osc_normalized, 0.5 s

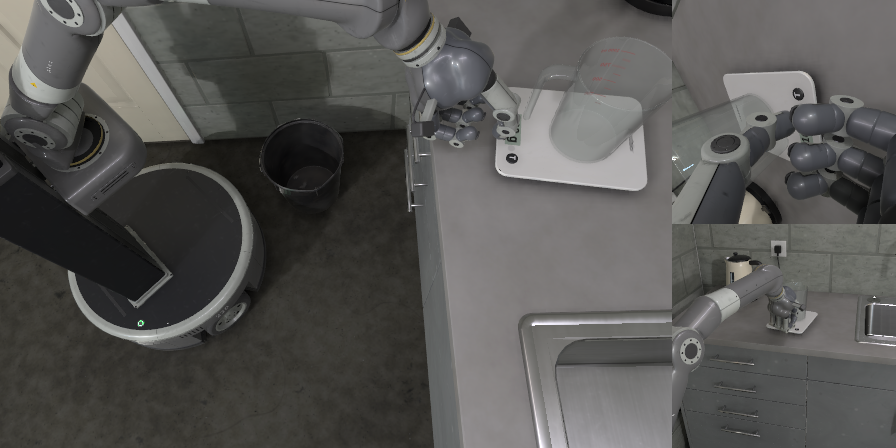R 511 -700 93, 33 -56 -76, -20 74 -64, 0, tips 0 0 176, 30 14 133, 0 15 132, -30 14 133. Camera 110 -840 666, 22 33 -92, 70 -71 -9

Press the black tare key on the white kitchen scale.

[0.090, -0.112, -0.153, 0.000, 0.000, 0.000, 1.00, 0.000, 0.000, 0.000, 0.000, 0.000, 0.000, 0.000, 0.000, 0.000, 0.000, 0.000, 0.000]
